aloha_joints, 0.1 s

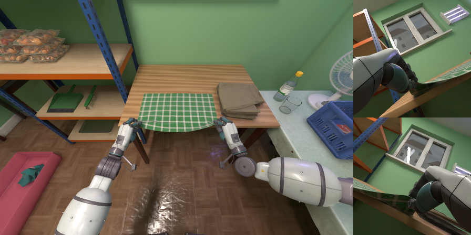R joints 57 66 -82 118 -78 -60 132, 626 -225 817, 85 23 -46, 46 8 89, 0, tips 21 45 153, 29 62 155, 7 58 153. L joints 6 21 -3 119 -4 4 24, 616 214 817, 86 -23 -47, -46 9 -88, 0, tips 21 -51 154, 31 -65 155, 6 -60 154. Torso joints 438. Base. Head 0 52. Camera 211 0 1386, 62 0 -78, 0 -100 0
[0.107, 0.362, -0.050, 2.078, -0.069, 0.070, 0.419, 0.00, 0.021, -0.051, 0.154, 0.031, -0.065, 0.155, 0.006, -0.060, 0.154, 0.996, 1.144, -1.426, 2.057, -1.358, -1.043, 2.298, 0.00, 0.021, 0.045, 0.153, 0.029, 0.062, 0.155, 0.007, 0.058, 0.153, 0.438, 0.000, 0.000, 0.000, 0.001, 0.899]

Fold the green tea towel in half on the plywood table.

[0.141, 0.418, -0.068, 2.150, -0.033, -0.129, 0.454, 0.00, 0.026, -0.088, 0.135, 0.028, -0.038, 0.143, 0.007, -0.049, 0.147, 1.035, 1.180, -1.398, 2.128, -1.170, -0.960, 2.205, 0.00, 0.026, 0.082, 0.136, 0.028, 0.037, 0.142, 0.007, 0.048, 0.147, 0.438, 0.000, 0.000, 0.000, 0.000, 0.899]
